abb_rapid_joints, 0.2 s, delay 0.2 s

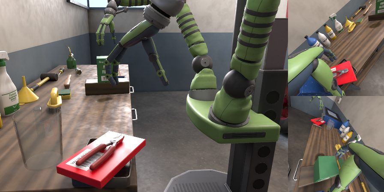R joints 2 14 9 83 10 65 -62, 607 -218 274, 0 0 -100, 47 88 0, 118, tips 15 -27 141, 23 109 144, 6 110 144. L joints 23 -2 -9 96 14 57 -64, 478 533 231, -4 2 -100, -93 36 5, 118, tips 15 28 141, 23 -110 144, 6 -111 143. Torso joints 391. Camera 511 1137 374, -7 -95 -29, -100 8 0
T_ROB_R: MoveAbsJ [2.2,14.4,8.8,83.4,10.0,64.6,-61.7], vmax, fine, tool0;
T_ROB_R: g_MoveTo 118.1;
T_ROB_R: Set_thumb [15.3,-26.8,141.1];
T_ROB_R: Set_index [22.9,109.2,143.9];
T_ROB_R: Set_middle [5.7,109.7,143.9];
T_ROB_L: MoveAbsJ [23.4,-2.5,-9.2,95.5,13.6,57.5,-64.2], vmax, fine, tool0;
T_ROB_L: g_MoveTo 118.1;
T_ROB_L: Set_thumb [15.2,28.0,140.7];
T_ROB_L: Set_index [22.9,-110.3,143.8];
T_ROB_L: Set_middle [6.1,-110.8,143.3];
Set_torso [391.2];

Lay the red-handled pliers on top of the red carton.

T_ROB_R: MoveAbsJ [2.2,14.5,8.8,83.3,10.0,64.6,-61.8], vmax, fine, tool0;
T_ROB_R: Set_thumb [15.4,-27.1,140.9];
T_ROB_R: Set_index [22.9,109.4,143.8];
T_ROB_R: Set_middle [5.7,109.9,143.8];
T_ROB_L: MoveAbsJ [22.7,-9.2,-6.8,97.7,8.4,59.2,-54.0], vmax, fine, tool0;
T_ROB_L: Set_thumb [15.4,27.2,141.1];
T_ROB_L: Set_index [22.8,-110.2,143.8];
T_ROB_L: Set_middle [6.2,-110.9,143.5];
